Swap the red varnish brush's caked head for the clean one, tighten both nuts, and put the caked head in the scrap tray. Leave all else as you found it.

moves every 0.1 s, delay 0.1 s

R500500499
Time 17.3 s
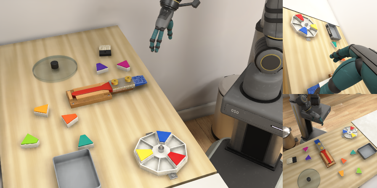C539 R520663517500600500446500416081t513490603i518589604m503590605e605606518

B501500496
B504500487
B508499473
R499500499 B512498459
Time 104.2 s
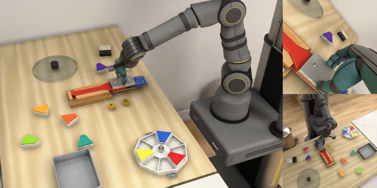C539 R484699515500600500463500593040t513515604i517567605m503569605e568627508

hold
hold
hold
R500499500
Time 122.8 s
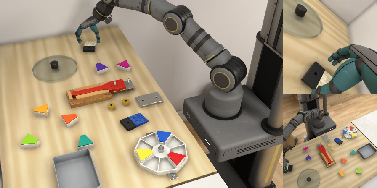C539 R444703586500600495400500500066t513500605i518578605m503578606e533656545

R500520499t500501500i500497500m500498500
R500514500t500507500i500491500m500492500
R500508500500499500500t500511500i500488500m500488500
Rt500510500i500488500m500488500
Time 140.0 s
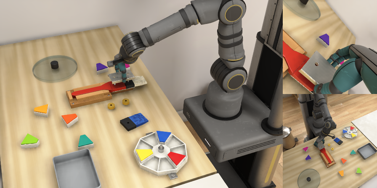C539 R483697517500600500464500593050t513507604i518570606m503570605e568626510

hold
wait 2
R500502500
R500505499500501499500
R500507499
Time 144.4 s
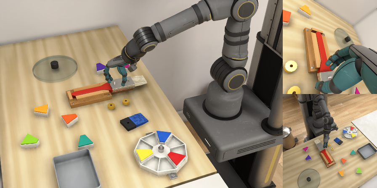C539 R480693503500600500409501541038t513513604i518564606m503564605e578625514

R491508472499452501500
R492513475499454501500m500501500
R493517481500463501500
R495518487500474501500
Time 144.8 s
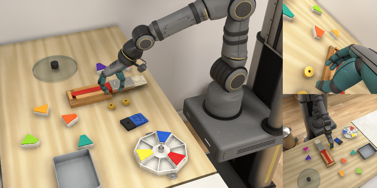C539 R477696492501600499401501484036t513515604i518564606m503563605e575625514

R496513493
R498508497500493501500
hold
hold
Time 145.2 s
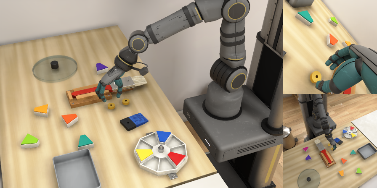C539 R476700489500600500407500463037t513514604i518564606m503564605e571625512

hold
hold
R500506501
R500512501500501500500
R500518501
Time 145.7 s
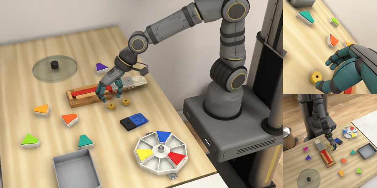C539 R476701489500600500408500462037t513514604i518564606m503564605e571625512

R500521500500502499500
R499520500
R499517500t500503500i500497500m500498500
R499512500500500500500t500509500i500491500m500492500
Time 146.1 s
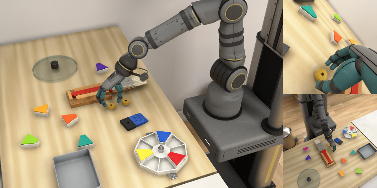C539 R476706489500600500407500463037t513514604i518564606m503564605e569626511

R500507500500499500500t500512500i500488500m500488500
Rt500503500i500498500m500499500
R500501500500498500500t500508498i500495498m500498499
Rt501513496i499492497m500498498
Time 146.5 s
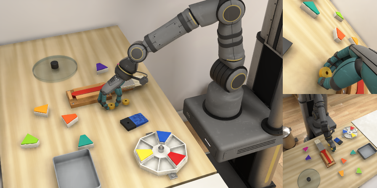C539 R476709489500600500407500463021t513522605i518556606m503556605e568626510

Rt501516495i499489496m500495498
Ri499489497
hold
Rt502513496
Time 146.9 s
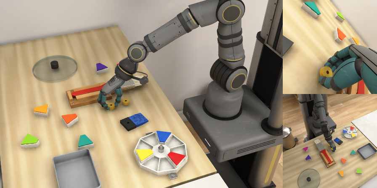C539 R476710489500600500408500462018t512525604i518556605m503556604e568626510

hold
R499498500
R499489500
R499479501500497500500
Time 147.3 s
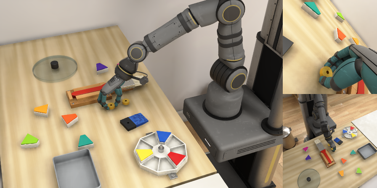C539 R476709489500600500408500462018t512525604i518556605m503556604e568626510

R500469502500485500500
R500465503500471500500
R500466507500460500500
R500470511499454500500
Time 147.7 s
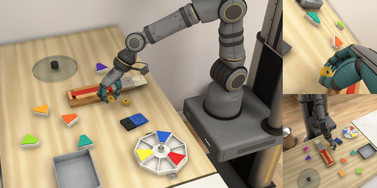C539 R476701490501600500415501447018t512525604i518556605m503556604e569625511

R500477517499451501500
R501483523499450501500
R501490527499450501500
R502495530499451500500
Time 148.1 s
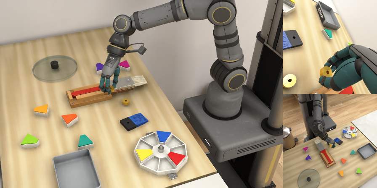C539 R476694495500600500452500412018t512525604i518556605m503556604e563627510

R502498531500451500500
R502500531500451500500
R502500531500451500500
R502500530500453499500
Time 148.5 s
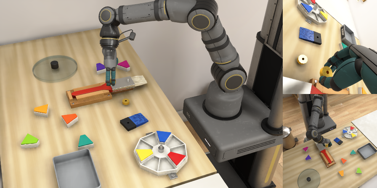C539 R477693504499600500502500400018t512525604i518556605m503556604e549632510

R503500529500462499500
R502500525500473499500
R502500517
R501500510500493500500
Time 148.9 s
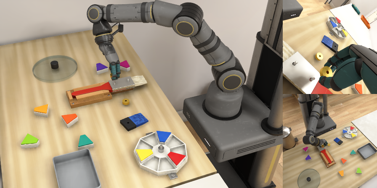C539 R477693513500600500541500409018t512525604i518556605m503556604e538639513

hold
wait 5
R500499499
hold
hold
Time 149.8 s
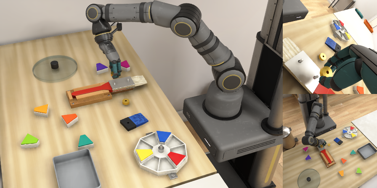C539 R477693514500600500544500410018t512525604i518556605m503556604e537640513

R500501500
R500503500
R500506500
R500507500e498502496
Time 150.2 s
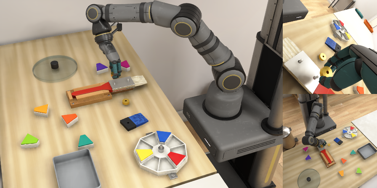C539 R477693514500600500544500410018t512525604i518556605m503556604e537640513

R500508500e498502496
R500508500
R500508500
R500507500
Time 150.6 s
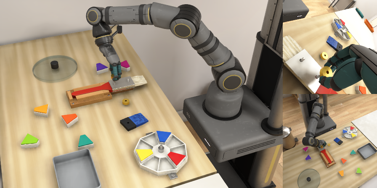C539 R477696514500600500544500410018t512525604i518556605m503556604e537640512

R500507500
R500505500
R500504500
R500503500
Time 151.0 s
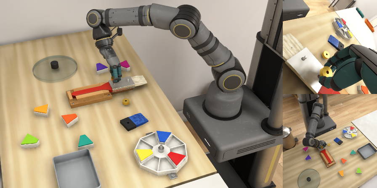C539 R477698514500600500544500410018t512525604i518556605m503556604e536640512

R500503500
hold
R500502500
R500504500
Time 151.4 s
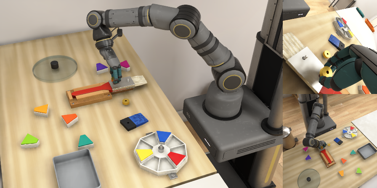C539 R477699514500600500544500410018t512525604i518556605m503555604e536640512

R500506500
R500507500
R500506500
R500504500
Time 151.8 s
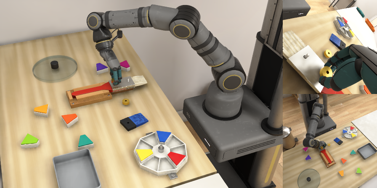C539 R477700514500600500544500410018t512525604i518556605m503555604e536641512

hold
hold
R500500500
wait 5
R500500500500514500500
R500499500500529500500
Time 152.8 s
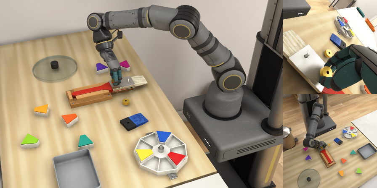C539 R478701514500600500544500410018t512525604i518556605m503555604e536641512

R500499500500549500500
R500499499500563500500
R501500499500571500500
R501500499500575500500
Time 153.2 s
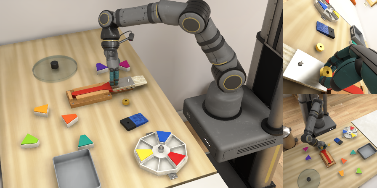C539 R477701514500600501496501400018t512525604i518556605m503555604e543635512

R501500499499574500500
R501500499499571500500
R501500499500564500500
R501500499500559500500t504512497m500496499
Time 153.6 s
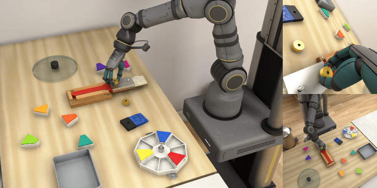C539 R478701514501600500433501425018t511525604i518556605m503556604e562627513

R500500499501553500500
R499500499501550501500
R498500499501548501500
R498500498501548501500
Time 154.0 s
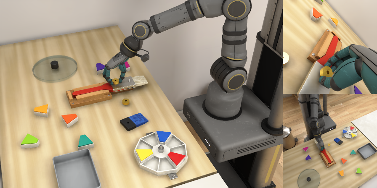C539 R478701513502600500401502483018t512525604i518556605m503555604e575625515

R498500498501548501500
R497500499501549501500
R497500499501550501500
R497499500502552501500
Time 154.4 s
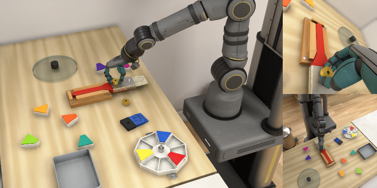C539 R478701513501600499404502527018t512525604i518556605m503556604e576625514

R497499500502557500500
R497499500502562500500
R496500500501568500500
R496500500502573500500
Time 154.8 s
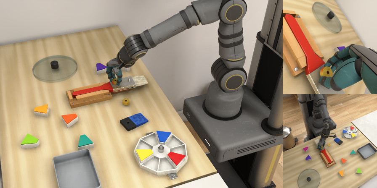C539 R478701513500600499441501581019t512524604i518555605m503555604e569626510

R497500500501576499500
R498500500502575499500
R499500500501568499500
R499500500501558498500t502510497i500492498m501497499
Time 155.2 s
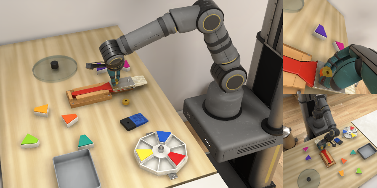C539 R477701513499600499515501599018t512524604i518555605m503555604e551631505

R499500500501540498500t501503499i500497499m500499499
R499500500500520499500t500499500i500501500m500501500
R499500500500495499500t500499500m500501500
R500500500500474500500t500498500i500502500m500502500
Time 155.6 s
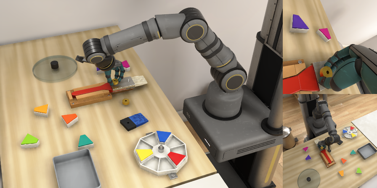C539 R477701513500600500554500584020t512523604i518556605m503556604e540638503

R500500499500453500500t500497500i500502500m500502500
R501499499500438500500t500493500i500506500m500506500
R501499499500428500500t500493500i500506500m500507501
R501499499500425500500
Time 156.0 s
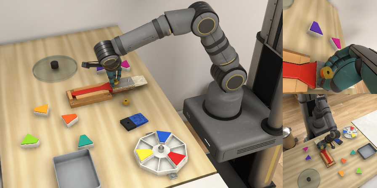C539 R477701513500600499510501599029t512519604i518561605m503560604e548633504

R502499500500426500500i500502500
R502500500500429500500m501501500
R501500500500435501500
R501500500500441501500
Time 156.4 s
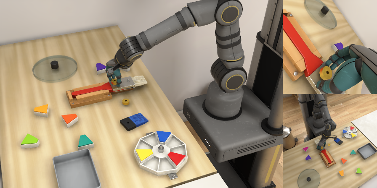C539 R477701513501600500437501578037t512515604i518564605m503564605e565626509

R500499500499446501500
R500499500499449500500
R500499501500451500500
R499499502500452501500
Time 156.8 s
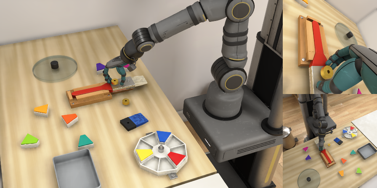C539 R478701513502600499405502530037t512515604i518564605m504564605e575625513

R499499502500452501500
R498499502500451501500
R498499501500450501500
R498499500499447502500
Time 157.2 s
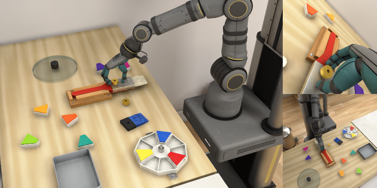C539 R478701514502600500402502480037t512515604i518564605m504564605e575625515

R498498500499443502500
R497498500498437502500
R497498500499431502500
R498499500499427501500
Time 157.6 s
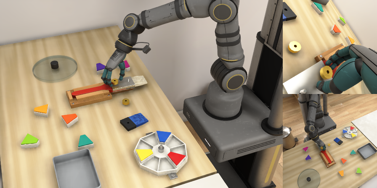C539 R478701514502600501424502435037t512515604i518564605m504564605e565626513

R499500500499424501500
R500500500499425500500t501503500i500497500m500498500
R500500500498431499500t501508500i500492500m500492500
R500500500498442499500t501512500i500488500m500488500
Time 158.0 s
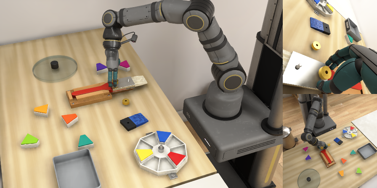C539 R477701514500600501502501400035t512516604i518563605m504563605e546633512

R500500501499461499500t500503500i500496500m500496500
Rt500504499i500497499m500499499
Rt500509498i499494498m500500499
R501500500t501515496i499490497m500497499
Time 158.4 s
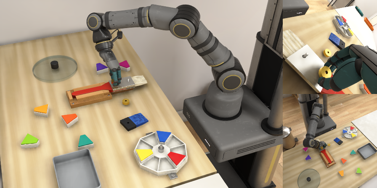C539 R477701514500600500543500410022t513522604i518557605m504557605e536641513

hold
Rt501514496i500489497m500496499
R500500500500502500500i500488497
R500499500500514500500
R500499500500529500500
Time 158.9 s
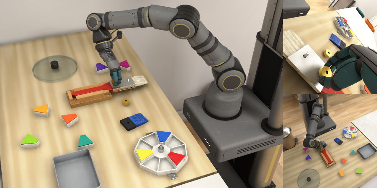C539 R477701514500600500544500410018t513524604i518556605m504555604e536641513

R500499500500548500500e531478496
R500500500500562500500
R500500500500571500500
R501499500500575500500t504514496i499490497
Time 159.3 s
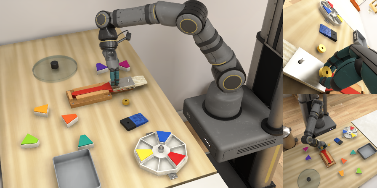C539 R477701514500600500506500400018t511524604i518555605m504554604e543635512

R501500500500574500500
R501500500500571500500
R501500500500565500500
R500500501500559500500
